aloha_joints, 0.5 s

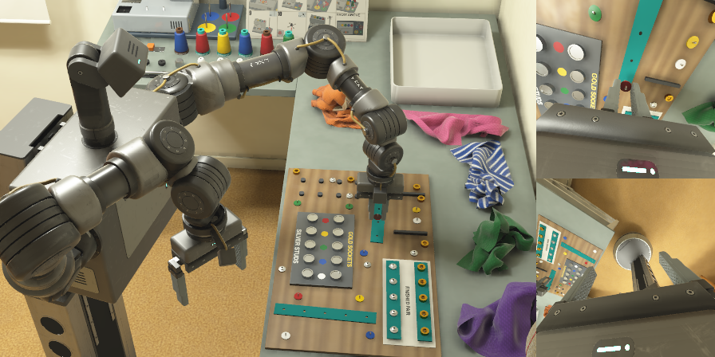R joints 154 31 -112 122 -72 52 -151, 372 -212 456, 0 0 -100, -50 -86 0, 110. L joints 96 50 -117 92 -68 3 56, 520 420 73, 0 0 -100, 97 25 1, 19. Torso joints 747. Base. Camera 790 -994 1452, -28 70 -66, 94 35 -3
[1.674, 0.876, -2.039, 1.613, -1.179, 0.045, 0.982, 0.17, 2.683, 0.541, -1.958, 2.136, -1.253, 0.906, -2.628, 1.00, 0.747, 0.000, 0.000, 0.000]

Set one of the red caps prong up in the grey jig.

[1.657, 1.058, -2.028, 1.956, -1.203, -0.099, 1.122, 0.14, 2.675, 0.544, -1.958, 2.145, -1.247, 0.896, -2.619, 1.00, 0.752, 0.000, 0.000, 0.000]
